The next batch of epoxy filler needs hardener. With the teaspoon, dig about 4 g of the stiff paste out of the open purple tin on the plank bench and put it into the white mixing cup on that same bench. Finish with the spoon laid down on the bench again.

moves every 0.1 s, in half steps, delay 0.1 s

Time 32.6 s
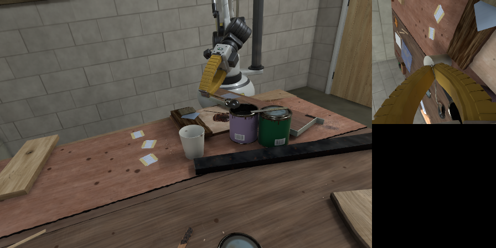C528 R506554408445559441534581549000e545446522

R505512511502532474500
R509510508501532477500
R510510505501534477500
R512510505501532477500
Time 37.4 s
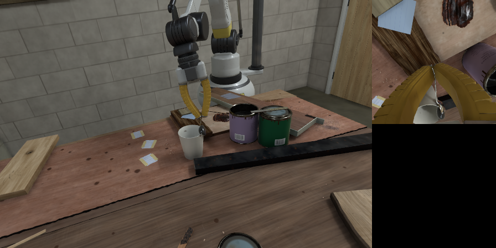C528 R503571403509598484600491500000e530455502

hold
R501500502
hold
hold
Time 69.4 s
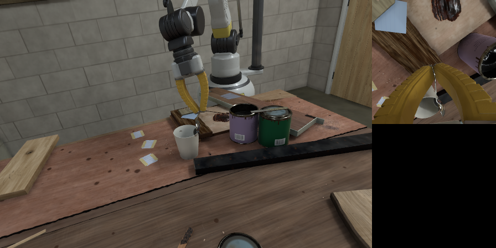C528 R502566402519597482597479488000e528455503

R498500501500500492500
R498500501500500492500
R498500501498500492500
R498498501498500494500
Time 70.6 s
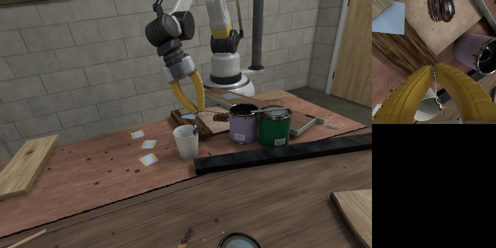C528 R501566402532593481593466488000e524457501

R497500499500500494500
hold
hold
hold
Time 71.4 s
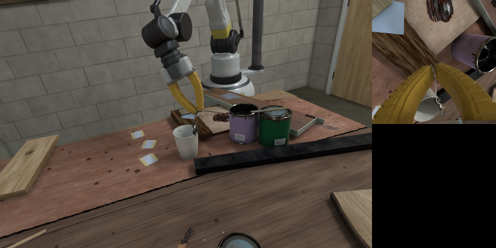C528 R500565402535592481592462488000e523458500

hold
hold
hold
R498500501499500498500
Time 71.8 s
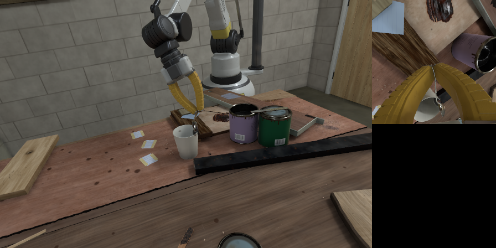C528 R500565402535592481592462488000e523458500

R498500501498500494500
R498500501499500490500
R498500501498500488500
R498500501498500486500
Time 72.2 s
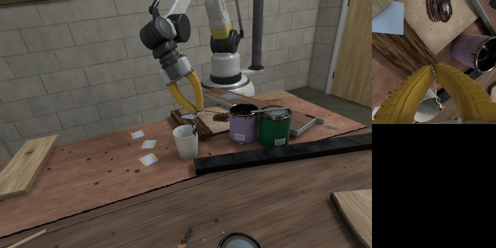C528 R500565402539590481590458488000e521459499

R496500501500500485500
R496500501500500485500
R497500499499500484500
R496500501497500484500
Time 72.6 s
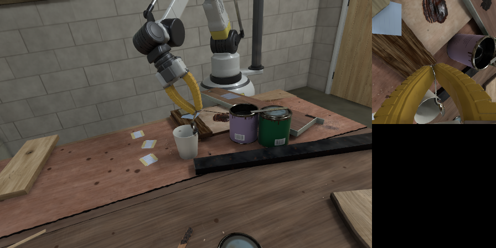C528 R500565402548585480585449489000e517461497

R496500501499498484500
R498498501499500484500
R497500499499500484500
R498500501498500486500
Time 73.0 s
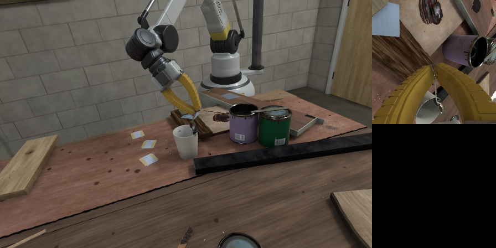C528 R499565402558579479579439489000e513464495

R496500501498500486500
R496500501499500484500
R496500501499500484500
R497500499500500485500
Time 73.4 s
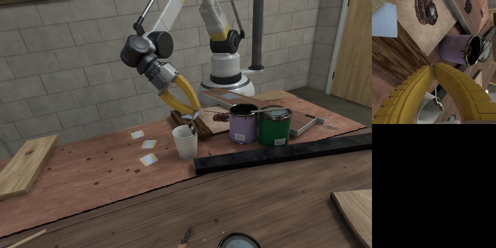C528 R498565402566572478572431490000e510468493

R500500500500500485500
R498500501498500486500
R498500501498502486500
R498500501498502486500
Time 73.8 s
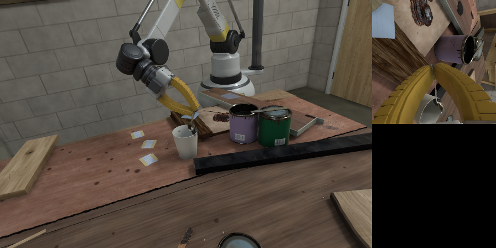C528 R498565402573565478565424491000e506471492

R499502498500502485500
R497500499499500484500
R498500501498500486500
R498500501498502486500
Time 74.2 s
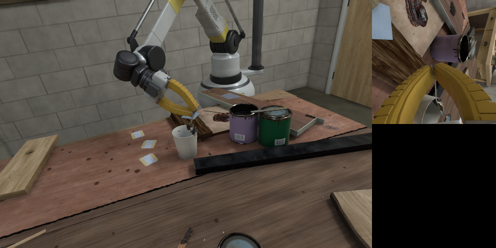C528 R498565402579557476556418491000e503474490

R500500500498502486500
R497500499500500485500
R497500499500500485500
R498500501500502485500
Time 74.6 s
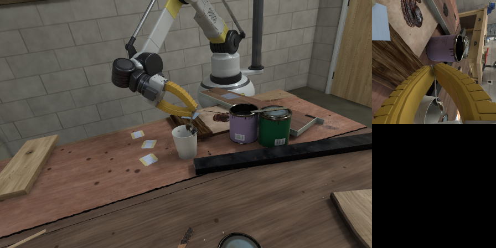C528 R497565402584549475548413491000e500478488

R498500501498502486500
R498500501499500490500
R500502500498500494500
hold
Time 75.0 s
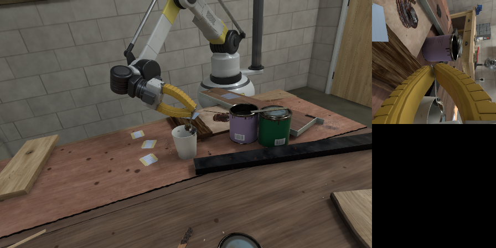C528 R497565402587541474540409491000e498481487

R500500500
hold
hold
hold
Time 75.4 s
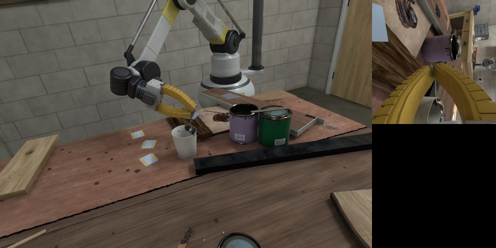C528 R497566402588541474540409491000e498481487

hold
hold
hold
hold
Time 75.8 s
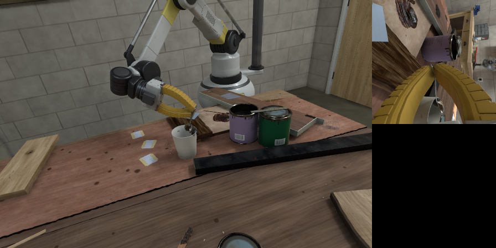C528 R497566402587541474540409491000e498481487

hold
hold
hold
hold
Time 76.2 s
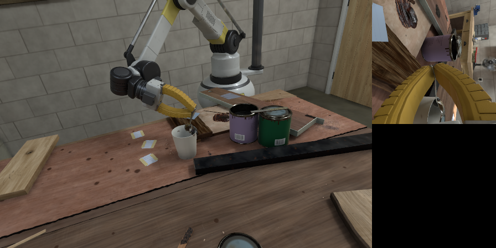C528 R497566402587541474540409491000e498481487

R498500501499500498500
hold
R496500499
hold
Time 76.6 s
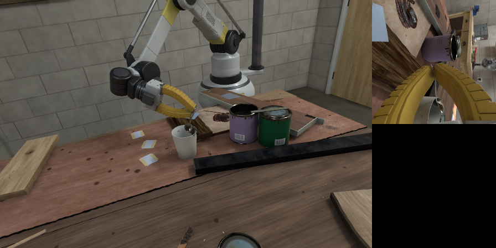C528 R497566402588540474539408492000e497481487

R497500499499502498500
R498500501
R496500501
hold
